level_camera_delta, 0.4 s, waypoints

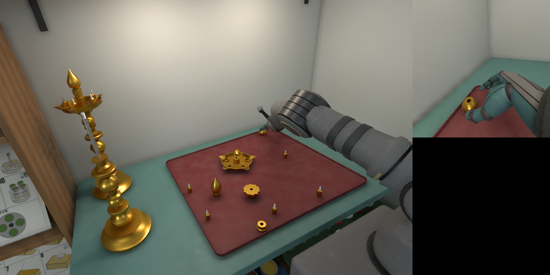R 232 464 925, -42 65 64, 84 1 54, 35, tips 12 6 105, 12 71 105, 5 37 62. Base. Camera 1378, -5 47 88, 100 10 0

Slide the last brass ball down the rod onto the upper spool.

R500505502500500500501t500500500i500500500m500500500 B500500500
